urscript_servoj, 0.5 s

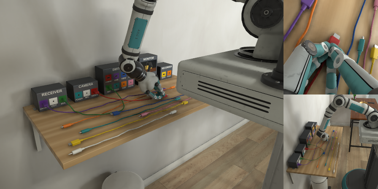R joints -7 59 98 124 -55 82, 539 -111 939, -13 -70 -70, -90 38 -22, 7, tips 0 -13 148, 6 -4 150, 8 7 151, -5 9 145, -10 -5 146. Torso joints 862. Base. Camera -161 588 1336, 71 -59 -38, -63 -77 1
servoj([-0.1238, 1.0370, 1.7140, 2.1688, -0.9631, 1.4228])
rq_move(243)
set_thumb([0.000, -0.013, 0.148])
set_index([0.006, -0.004, 0.150])
set_middle([0.008, 0.007, 0.151])
set_ring([-0.005, 0.009, 0.145])
set_little([-0.010, -0.005, 0.146])
set_torso([0.862])
set_base([0.000, 0.000, 0.0000])

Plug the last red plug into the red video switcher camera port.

servoj([-0.1208, 1.0029, 1.7392, 2.1716, -0.9603, 1.4139])
rq_move(255)
set_thumb([0.000, -0.002, 0.142])
set_index([-0.010, 0.003, 0.141])
set_middle([-0.006, -0.008, 0.141])
set_ring([-0.002, 0.002, 0.141])
set_little([-0.001, 0.000, 0.140])
set_base([0.000, 0.000, -0.0001])
